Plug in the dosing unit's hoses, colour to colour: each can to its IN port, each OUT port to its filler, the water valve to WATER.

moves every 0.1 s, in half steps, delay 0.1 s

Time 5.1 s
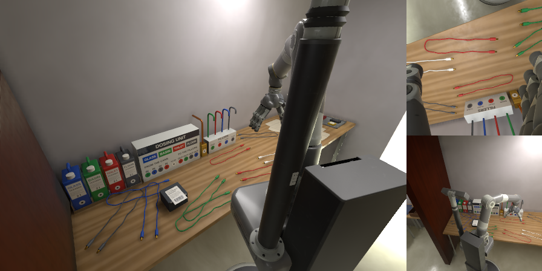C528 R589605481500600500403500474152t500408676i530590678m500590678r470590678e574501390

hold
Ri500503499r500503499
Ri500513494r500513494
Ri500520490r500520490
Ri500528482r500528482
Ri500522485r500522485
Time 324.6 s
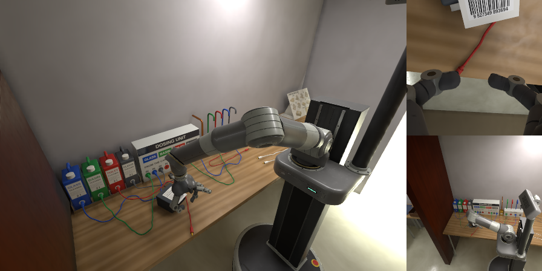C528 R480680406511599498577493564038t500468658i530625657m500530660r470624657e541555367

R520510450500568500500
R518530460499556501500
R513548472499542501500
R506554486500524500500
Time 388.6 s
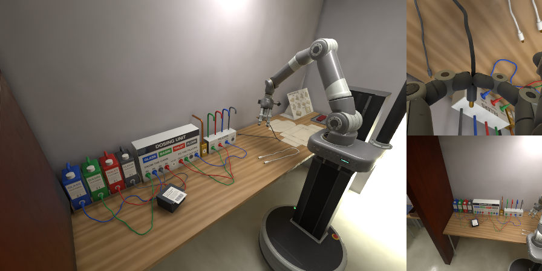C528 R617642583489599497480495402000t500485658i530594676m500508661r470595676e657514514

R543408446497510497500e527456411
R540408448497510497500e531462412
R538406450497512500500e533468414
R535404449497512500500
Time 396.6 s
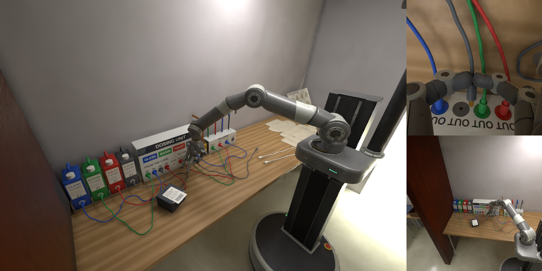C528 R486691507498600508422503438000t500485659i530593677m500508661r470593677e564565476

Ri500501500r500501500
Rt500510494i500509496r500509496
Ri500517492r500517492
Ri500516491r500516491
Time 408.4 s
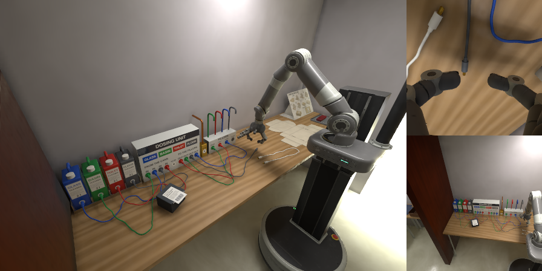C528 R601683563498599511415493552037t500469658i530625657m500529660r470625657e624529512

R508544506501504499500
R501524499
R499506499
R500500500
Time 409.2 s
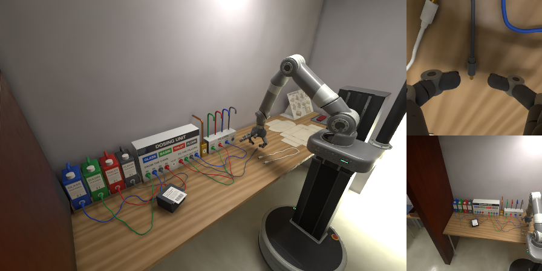C528 R604693565500599511419494558037t500469658i530625657m500529660r470625657e622535518

R496542498m500495500
R499542499499498501500t500502500m500495500
R501536499t500502500m500495500
R500528500t500503500m500495500
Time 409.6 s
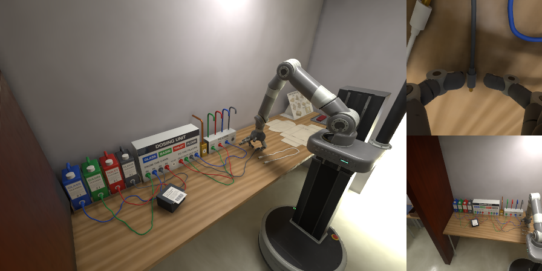C528 R604701565500599510418494557025t500475658i530625657m500523660r470625657e620542523

R499516499t500503500m500495500
Rt500504500m500495500
Rt500504500m500495500
Rt500504500m500495500
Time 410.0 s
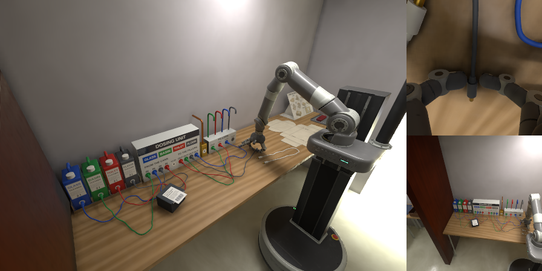C528 R604706565499600510418494557017t500477658i530625657m500517660r470625657e619545525

Rt500504499m500495500
Rt500504499m500495500
Rt500501499m500497499
Rt500503498i500496503m500494496r500494505
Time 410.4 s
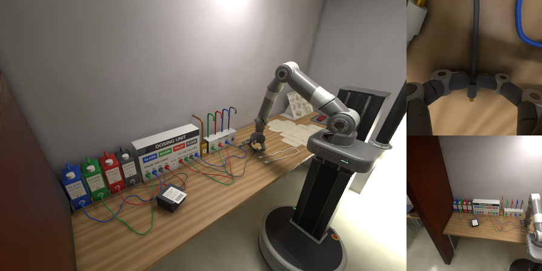C528 R604706565499599510418494557007t500482658i530625657m500512660r470625657e619545525

Rt500504497i500492507m500492495r500493506
Rr500493506
Rt500506497i500492506m500492496r500492506
Ri500492506r500492506
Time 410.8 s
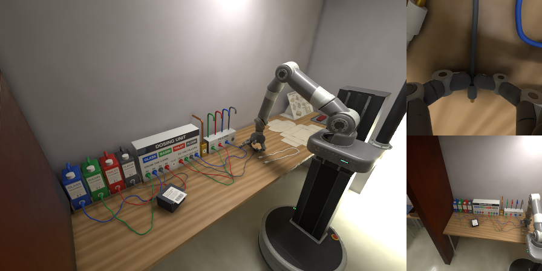C528 R604706565499599510418494557003t500483657i530619662m500509659r470619662e619545525

Ri500492506r500492506
Ri500492505m500492496r500492505
R500496500t500507497i500493505m500490495r500492505
R500476500t500509495i500496503m500486492r500493504
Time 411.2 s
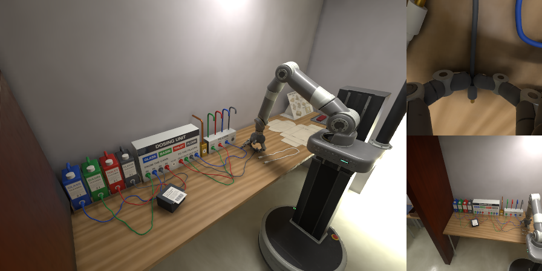C528 R604706565499599510418494557002t500483657i530611668m500509659r470610669e619545525

R500450500t500511494i500495503m500484490r500492504
R499428499500494500500i500499500m500484491r500493504
R498424491501486501500t500508496m500489494r500493503
R494448484503470503500t500509495i500498501m500487493r500494503
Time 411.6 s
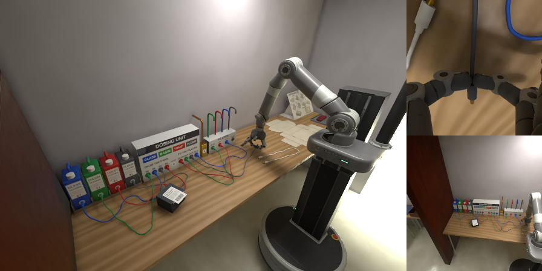C528 R604696565499599510417493555001t500484657i530605672m500508659r470600674e622537520

R490480477503458503500t500511494i500495503m500484491r500496501
R490498477501452504500t500509495i500495502m500488493r500500499
R487504477503450506500t500507497i500500499m500491496r500505497
R485506481501450507500t500506498i500503498m500492497r500510495
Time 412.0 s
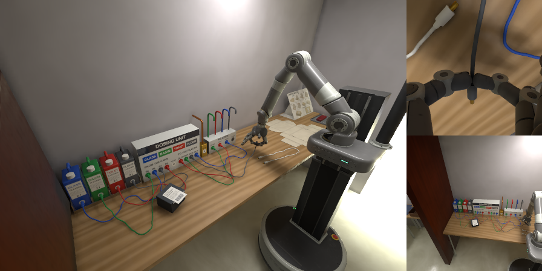C528 R601689560493599511405490528001t500484658i530602674m500508659r470595676e629530519

R477506489501450507500t500504498i500508495m500495498r500513494
R466506507501450507500t500504498i500510494r500513493
R455506519498450507500i500509494m500494497r500510494
R447506531498450507500t500505497i500507496r500506496
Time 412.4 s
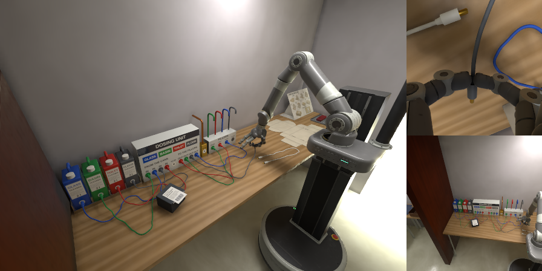C528 R596690558484598508402485489002t500484658i530608669m500509660r470608669e637532526

R443506538498450507500
R440506544495452507500t500504498i500503498r500503498
R441508545495456507500e516554548
R446514548497468506500e494554532
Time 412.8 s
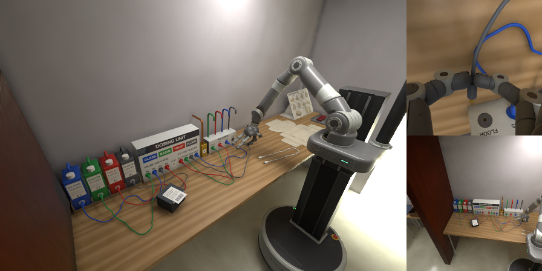C528 R583692566479598498414480453002t500484658i530615665m500509660r470614666e644541538

R451520547500482503500i500501499r500502498
R462522542501492501500i500501499
R473518535r500501499
R486510521501500501500i500499501r500499501
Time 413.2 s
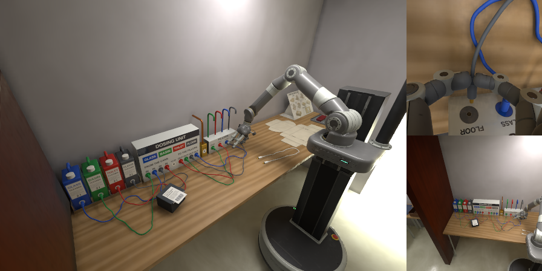C528 R572696576477597493424478439002t500484659i530616664m500509660r470616664e641553544

Ri500498501r500498502
Ri500498502
Ri500498501r500498502
R499498501
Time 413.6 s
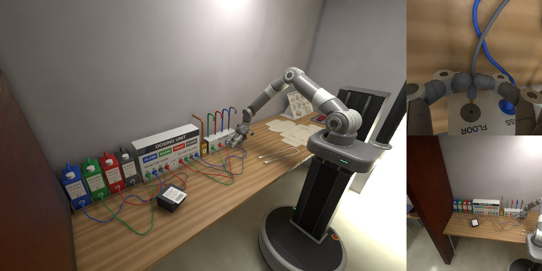C528 R571697578477597493424478439002t500484659i530615665m500509660r470615665e640556545

R494494511499500501500r500499500
R489490518r500502498
R489494518
R489498515i500500501r500499500
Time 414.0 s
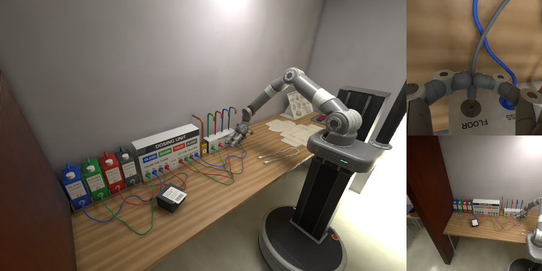C528 R569696581476597493424477439002t500484659i530613666m500509660r470614666e640556545

R489502512
R492502512
R495502507i500501499
Ri500504497
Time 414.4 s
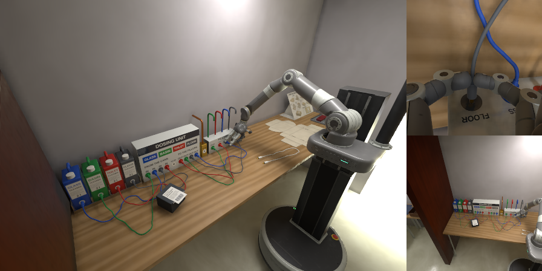C528 R567696583477597493424477439002t500484659i530614666m500509660r470613666e639559546

Rt500505497i500503497
Rt500506497i500501499m500492496r500500501
hold
R496496504501498501500i500497502m500491495
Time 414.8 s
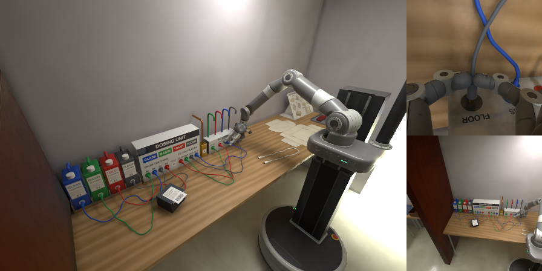C528 R567696584476597493424477439002t500484659i530616664m500509660r470613666e639559546

R494494505504496502500t500507496m500490495
R494492508506496503500i500497502m500490494r500501499
R491492508507496505500t500506497m500492496
R490490509505494506500t500505497i500501500m500495497
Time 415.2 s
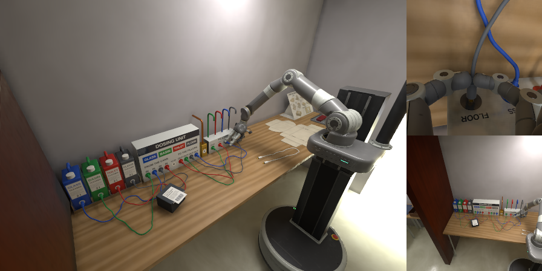C528 R567696584476597494425477438002t500484659i530614666m500509660r470613667e639559546

R488490511505494506500i500502499r500502498
R485488516
R485488516504496502500i500505496r500503498
R482486522506496503500
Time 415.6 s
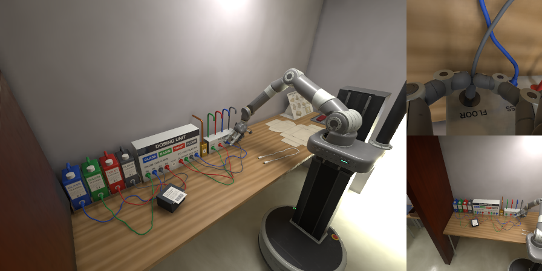C528 R566696584473596496427477435002t500483659i530614666m500509660r470614665e640558546

R479486527
R474484531505498506500i500502498m500493497r500499500
R477486529507496505500
Rt500508495m500491496r500498501
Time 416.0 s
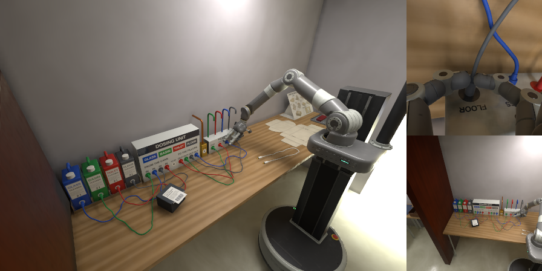C528 R565695586473596496428477434004t500482660i530620662m500509660r470617663e640559547

R479488527i500497502m500490495r500498501
Rt500509495i500495503m500489495r500498502
Rt500510494i500495504m500489494r500498502
R480488526i500496503m500488494r500498502
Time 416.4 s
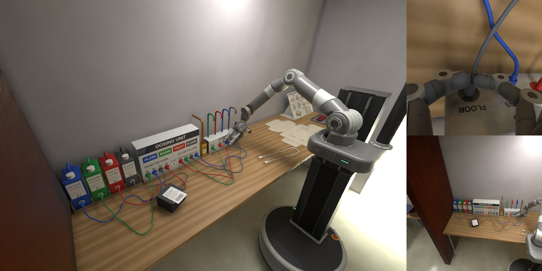C528 R565695586472596497429477433004t500482660i530616664m500509660r470614665e640559547

R485490519
R492494510t500511494i500497502m500486493r500498502
R499496501
R503498494t500512493i500497502m500485492r500498501
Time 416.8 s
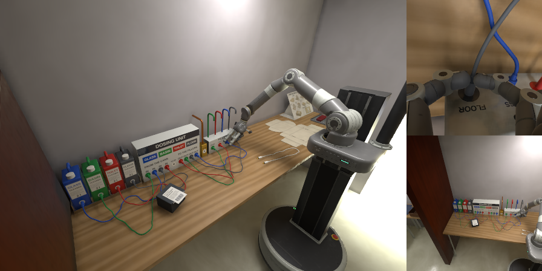C528 R565695586472596497429477433004t500482660i530613666m500509660r470612667e641558546

R505500493t500513492i500497502m500485491r500501499
Ri500497502m500484490r500501499
Rt500514491i500497502m500483490r500498501
hold
Ri500498501m500483489
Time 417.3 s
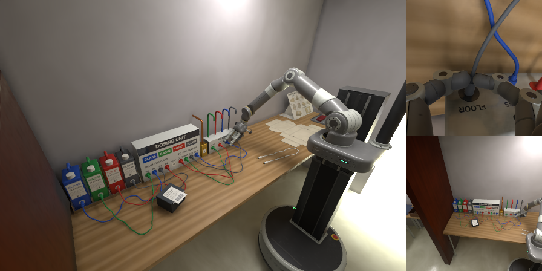C528 R565695585471596499430478432003t500482660i530609669m500508660r470612667e641557546

R503500494t500508494i500503498m500491493r500503498
R502500496t500496498i500511492m500508498r500510493
Rt500487499i500516489m500520500r500514489
Rt500485500i500514489m500522501r500512490
Rt500487500
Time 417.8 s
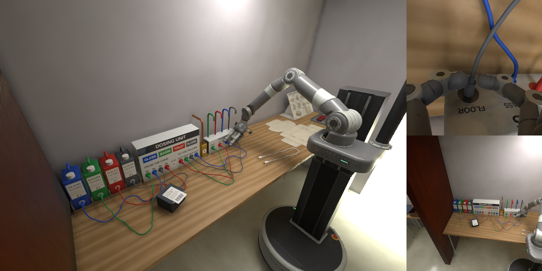C528 R565695585471596498430478432012t500479659i530616664m500514658r470617663e641557546

R503498500t500494500m500507501
R509482498t500498499m500501500
R514466495t500500499e502466485
R519458491499502499500e497456476
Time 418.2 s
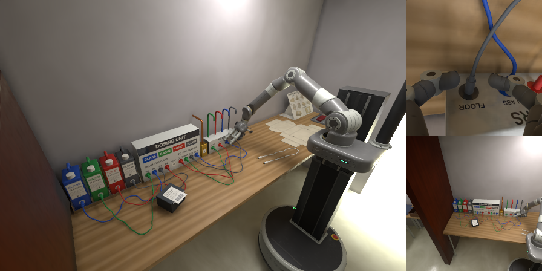C528 R566693585471596498430478432039t500468659i530624657m500530660r470624657e642555546

R522458483e499450472
R537454467500506494500e503438462
R551450449499508490500e507426451
R559450437498510489500e507424442
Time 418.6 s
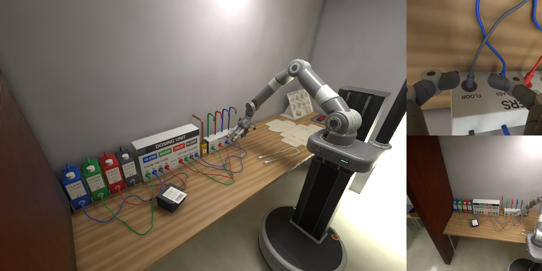C528 R574682579474596499427480435038t500468658i530625657m500529660r470624657e642543539

R559452437499510487500e507428439
R548462449498508489500
R532474463498506491500
R516488482
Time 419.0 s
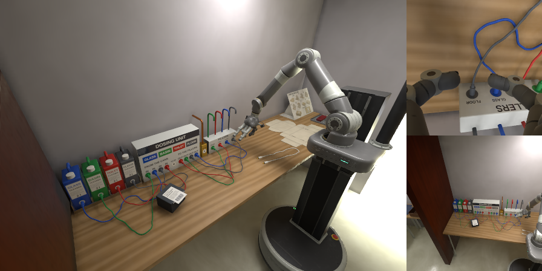C528 R585673567481598501421485440038t500468658i530625657m500529660r470624657e645528527

hold
hold
hold
R508504490500486500500e500500500
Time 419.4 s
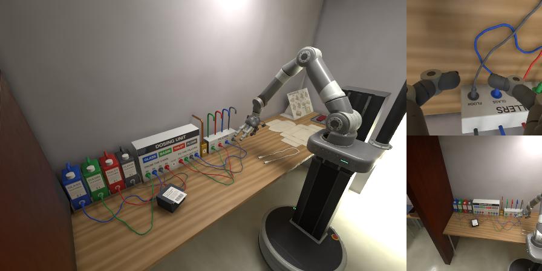C528 R587672566482598500421486441038t500468658i530625657m500529660r470624657e645526525

R518508481501468499500e501498499
R528510472502452496500e503496497
R536514465502440496500e500494494
R540518458503432497500e499494493
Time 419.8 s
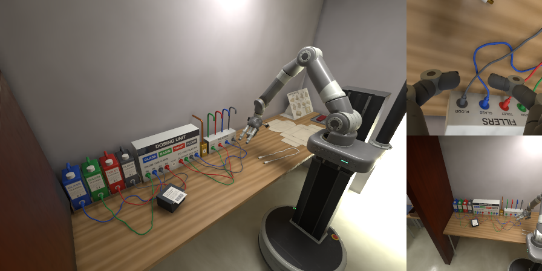C528 R591674561484599496441488420038t500468658i530625657m500529660r470624657e645525524

R542518457503428497500e508496500
R543516456503426497500e519498507
R543516458503426497500e521498508
R542516457504428499500e518498505
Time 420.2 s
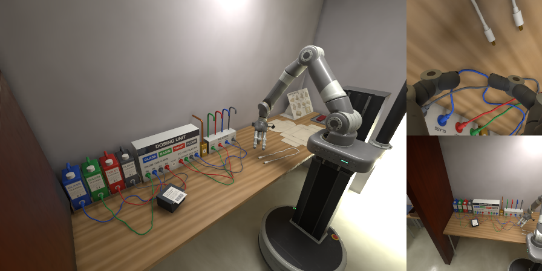C528 R601678551490599491492491401038t500468658i530625657m500529660r470624657e647524524

R542522457504430499500
R536538465503442500500
R525554474501458499500
R514556485501476499500
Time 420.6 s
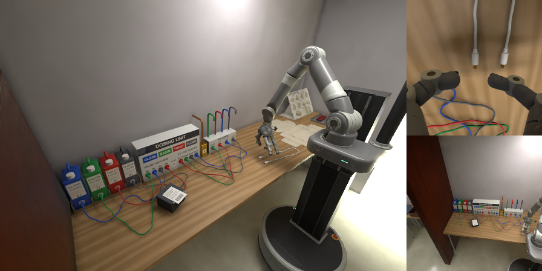C528 R610685543494599491540494409038t500468658i530625657m500529660r470624657e650526527

R503546494500492500500
R501526499
hold
hold
